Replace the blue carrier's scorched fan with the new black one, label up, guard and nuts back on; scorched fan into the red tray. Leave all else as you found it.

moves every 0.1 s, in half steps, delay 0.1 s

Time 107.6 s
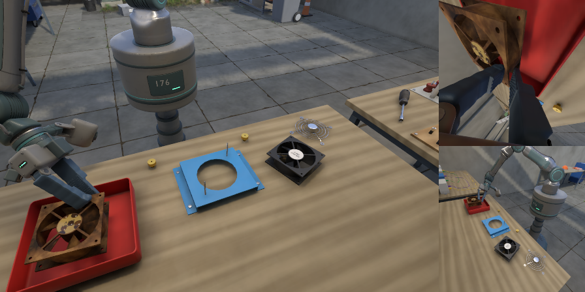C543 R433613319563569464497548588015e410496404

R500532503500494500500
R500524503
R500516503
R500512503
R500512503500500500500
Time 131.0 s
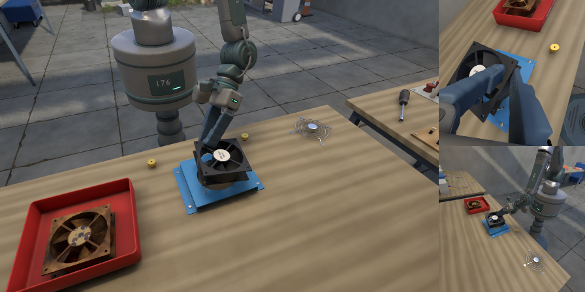C543 R491608359466572439448540576015e486476431

R496488498504502480500
R499490499501502489500
R499492499498502494500
hold
hold
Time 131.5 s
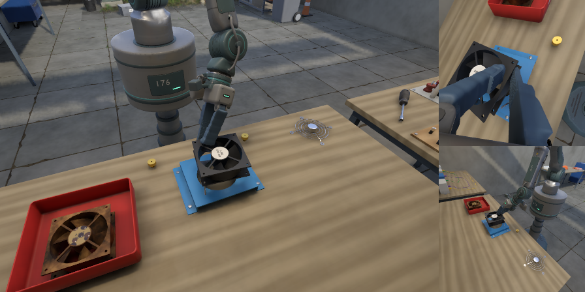C543 R491607359475579444455542579015e480472431

R497492500500500497500
R496488498502500496500
R492490497502494496500
R486492496499488499500
R483494496494486500500
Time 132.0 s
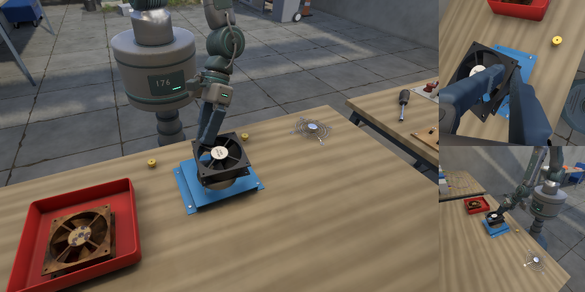C543 R490606359478581446454540579015e478470431

R485496498494486500500
R490494498
R496492501497498500500
hold
R499492501
